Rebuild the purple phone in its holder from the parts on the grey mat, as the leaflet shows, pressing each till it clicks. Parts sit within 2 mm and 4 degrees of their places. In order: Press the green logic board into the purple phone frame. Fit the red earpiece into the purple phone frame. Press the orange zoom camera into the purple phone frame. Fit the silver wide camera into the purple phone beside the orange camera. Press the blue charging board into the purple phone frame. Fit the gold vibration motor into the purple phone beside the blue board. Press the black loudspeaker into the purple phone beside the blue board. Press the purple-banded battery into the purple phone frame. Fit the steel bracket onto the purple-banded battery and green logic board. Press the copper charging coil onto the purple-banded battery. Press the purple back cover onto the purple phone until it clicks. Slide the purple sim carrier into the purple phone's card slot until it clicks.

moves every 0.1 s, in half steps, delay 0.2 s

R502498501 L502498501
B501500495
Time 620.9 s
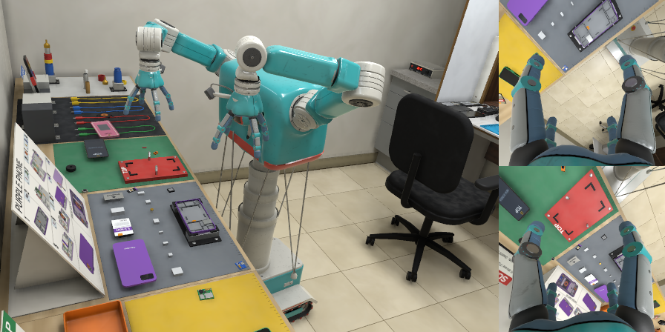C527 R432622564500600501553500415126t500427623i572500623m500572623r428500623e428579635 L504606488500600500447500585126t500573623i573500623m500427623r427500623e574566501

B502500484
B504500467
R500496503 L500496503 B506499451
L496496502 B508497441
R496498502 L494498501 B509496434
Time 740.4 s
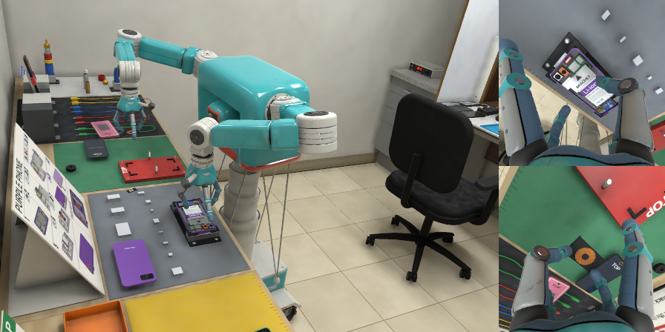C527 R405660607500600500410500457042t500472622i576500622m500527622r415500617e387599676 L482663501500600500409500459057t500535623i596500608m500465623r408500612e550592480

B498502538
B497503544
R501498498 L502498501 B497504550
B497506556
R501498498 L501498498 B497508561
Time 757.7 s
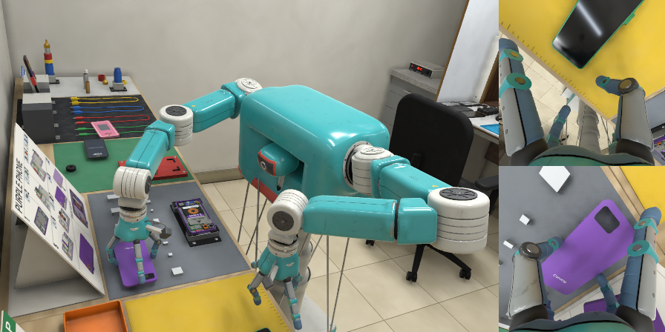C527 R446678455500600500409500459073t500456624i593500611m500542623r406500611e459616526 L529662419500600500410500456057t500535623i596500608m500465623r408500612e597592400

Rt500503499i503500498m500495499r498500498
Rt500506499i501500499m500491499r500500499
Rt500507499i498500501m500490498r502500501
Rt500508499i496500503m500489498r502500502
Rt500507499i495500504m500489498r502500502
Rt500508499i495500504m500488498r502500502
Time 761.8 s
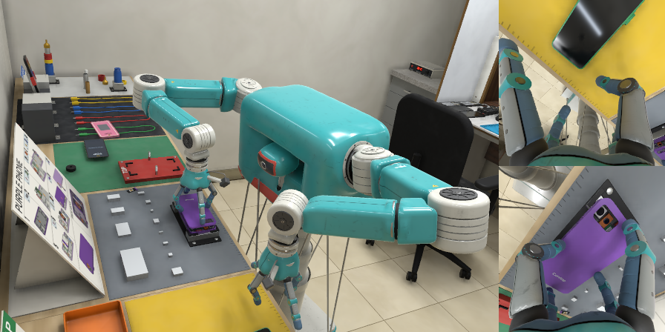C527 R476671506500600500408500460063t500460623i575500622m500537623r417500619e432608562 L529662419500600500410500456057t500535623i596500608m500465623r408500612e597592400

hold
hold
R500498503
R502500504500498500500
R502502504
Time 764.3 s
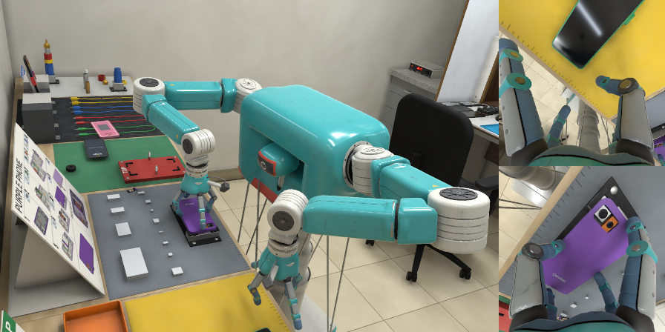C527 R477673506500600500409500460066t500459623i585500617m500538623r414500617e432610563 L529662419500600500410500456057t500535623i596500608m500465623r408500612e597592400

R475470522500510500500t500499500r497500497
R457472536500520500500i503500498r499500499
R442480547497538500500i502500498r499500499
R437490551496552499500
R437496551496562499500
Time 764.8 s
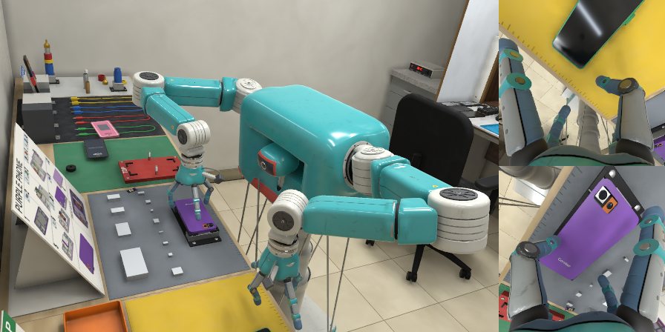C527 R470668512500600500405500470081t500453623i595500610m500547623r405500609e429606574 L529662419500600500410500456057t500535623i596500608m500465623r408500612e597592400

R441498549496566499500i501500499
R443496546497566500500
R443496546497566500500
R442498547496566502500e508486569
R441498549496564502500
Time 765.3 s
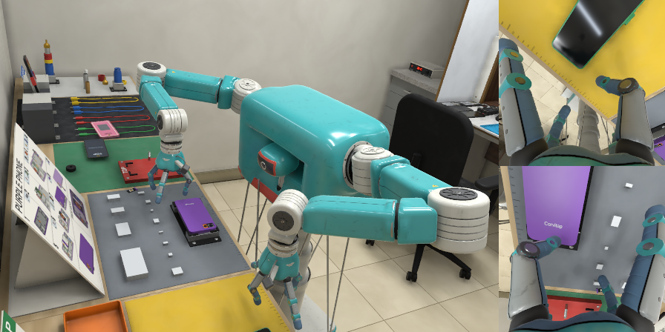C527 R453667525499600496404500528081t500453623i596500608m500547623r404500609e428604596 L529662419500600500410500456057t500535623i596500608m500465623r408500612e597592400

R441498549498556503500
R440500546498546503500
R442506544499530502500
R447516544500514500500
R461526534
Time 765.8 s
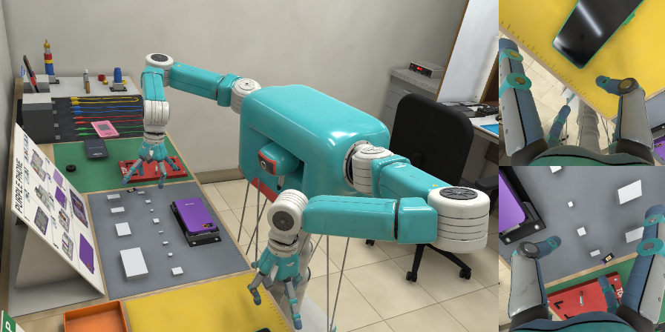C527 R436667537494600495430500572081t500453623i596500608m500547623r404500609e432602612 L529662419500600500410500456057t500535623i596500608m500465623r408500612e597591400

R476532520
R489528509
R496520502
R502510501
hold
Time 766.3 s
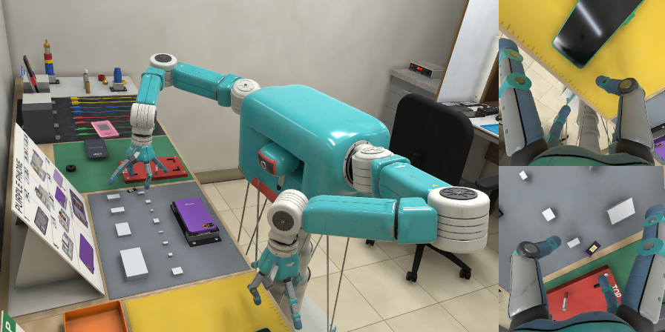C527 R428675544495600495433500574081t500453623i596500608m500547623r404500609e433605616 L529662419500600500410500456057t500535623i596500608m500465623r408500612e597591400

hold
hold
hold
Rt500508500m500492500
Rt500512500m500488500
Rt500512500m500488500
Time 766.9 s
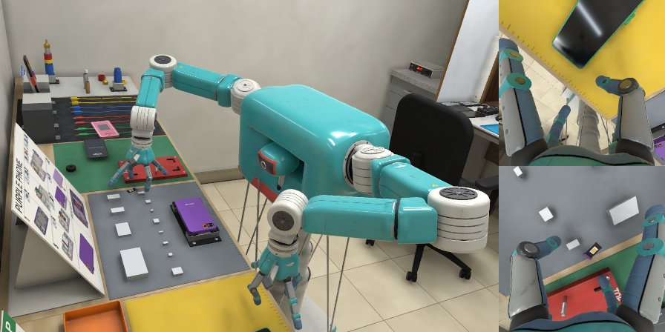C527 R429676544494600495433500574078t500455623i596500608m500546623r404500609e433605616 L529662419500600500410500456057t500535623i596500608m500465623r408500612e597591400

Rt500512500m500488500
Rt500512500m500488500
Rt500512500m500488500
Rt500510500m500488500
Rt500504499i500500501m500494498r501500501
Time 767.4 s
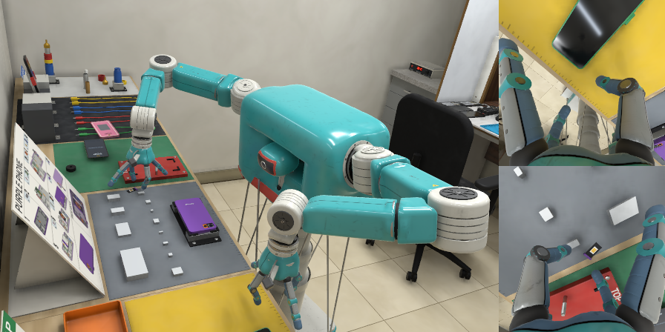C527 R429676544494600495433500574040t500474623i596500608m500528623r404500609e433605616 L529662419500600500410500456057t500535623i596500608m500465623r408500612e597591400

Rt500503500m500497500r500500499
Rt500502499m500497499r501500500
Rt500505498i497500502m500492497r502500502
Rt500501500i500500499m500499500r499500499
Rt500503499i499500501m500496498r501500501
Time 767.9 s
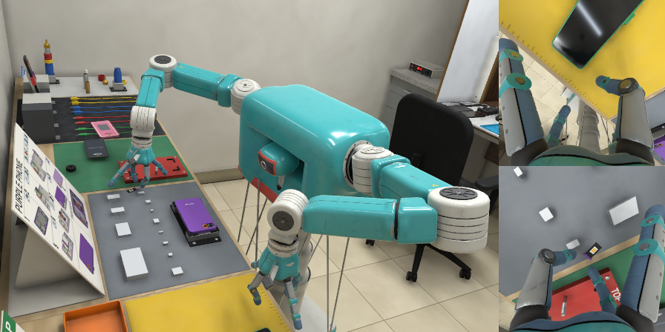C527 R429676544494600495433500574024t500481622i595500609m500519622r405500609e433605616 L529662419500600500410500456057t500535623i596500608m500465623r408500612e597591400

Rt500499501i502500499m500501501r500500499
Rt500502499i499500501m500496499r499500499
Rt500499501i501500500m500501501r496500497
Rt500498501m500502502r498500498
Rr497500497
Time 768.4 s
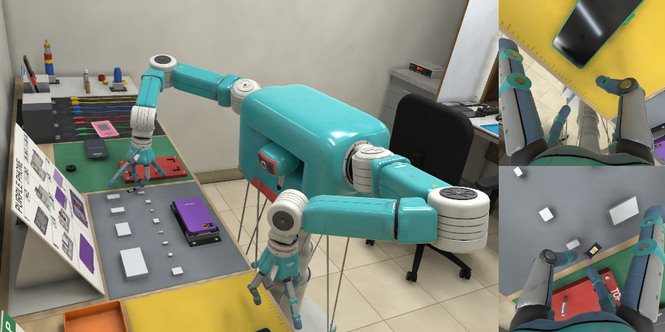C527 R429676544494600495433500574020t500483622i595500610m500516621r407500611e433605616 L529662419500600500410500456057t500535623i596500608m500465623r408500612e597591400

Rm500502501
Ri501500499
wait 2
R500500500
R497502500499498502500
R494506501499496502500
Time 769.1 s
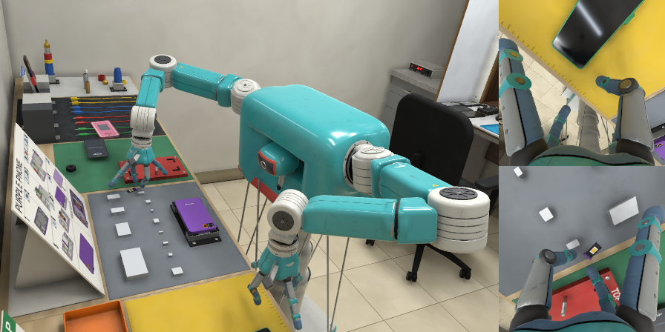C527 R428676543494600495433500574025t500481623i595500610m500519623r404500608e433605616 L529662419500600500410500456057t500535623i596500608m500465623r408500612e597591400

R495508504
R495508504500496500500
R493506503500496500500
R493506503498496499500
R496508502
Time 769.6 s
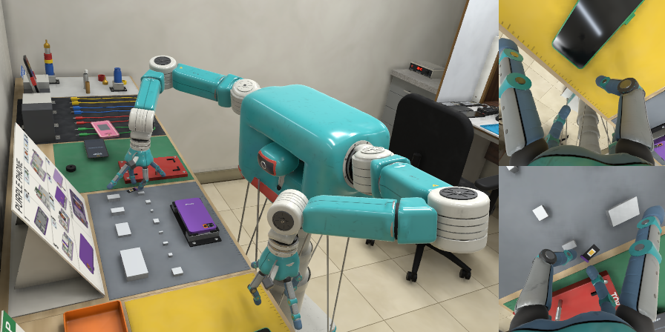C527 R427678544494600495430500572025t500481623i595500610m500519623r404500608e433606617 L529662419500600500410500456057t500535623i596500608m500465623r408500612e597591400

R496506502500498500500
R498504503
R499504504
R501504506
R501504506
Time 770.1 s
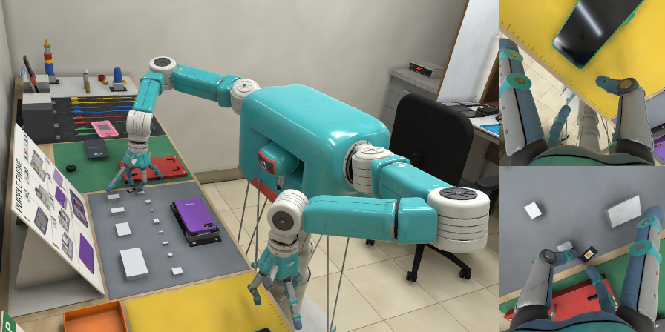C527 R426681544495600494429500571025t500481623i595500610m500519623r404500608e433607617 L529662419500600500410500456057t500535623i596500608m500465623r408500612e597591400

R501504506
R502498501
hold
hold
hold
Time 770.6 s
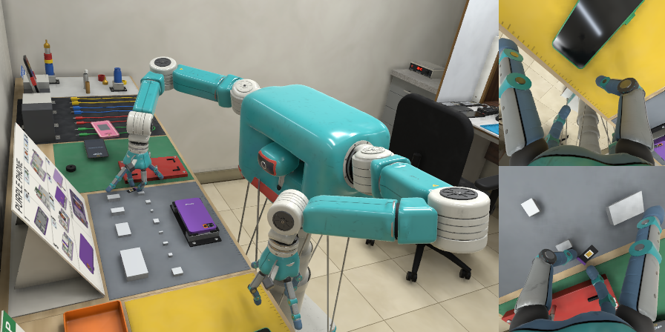C527 R426681545495600494429500571024t500481623i595500610m500519623r404500609e433608617 L529662419500600500410500456057t500535623i596500608m500465623r408500612e597591400

hold
Rt500500501
hold
R502496501
R502494501
Rt500499500
R500496500
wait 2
Rt500504500m500497500
Rt500506500m500495500
Rt500506500m500495500
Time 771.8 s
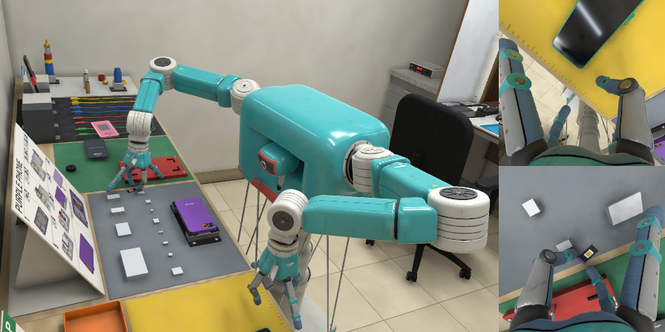C527 R426681545495600494429500571025t500481624i595500610m500519623r404500609e433607617 L529662419500600500410500456057t500535623i596500608m500465623r408500612e597591400

Rt500506500m500495500
Rt500506500m500495500
Rt500506500m500495500
Rt500502499m500497499
Rt500507496i500500499m500490495r502500501
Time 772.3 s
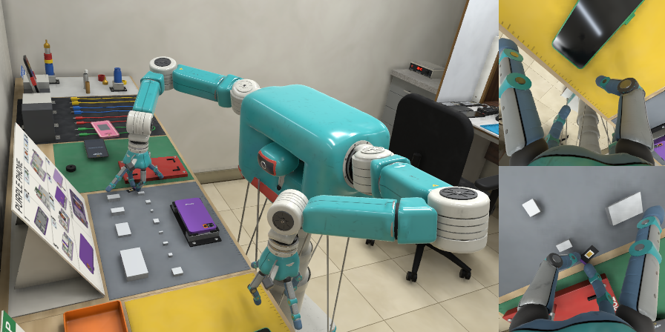C527 R426681545495600494429500571010t500489624i595500610m500513624r404500609e433607617 L529662419500600500410500456057t500535623i596500608m500465623r408500612e597591400

Rt500508495i498500502m500487493r504500504
Rt500509496i495500504m500487494r505500504
Rt500510495i495500504m500486493r505500504
Ri495500504r505500504
Ri495500504m500486492r506500504
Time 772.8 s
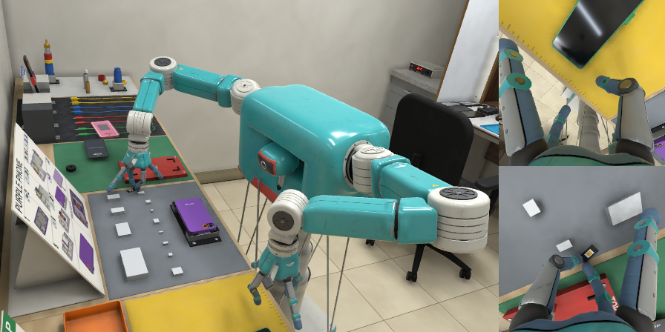C527 R426681545494600494429500571005t500492623i591500613m500510623r408500612e433607617 L529662419500600500410500456057t500535623i596500608m500465623r408500612e597591400

R502498501
R502482501r506500504
R502462501499498502500r506500503
R510442497499486502500r506500503
R517432493500468500500r506500503
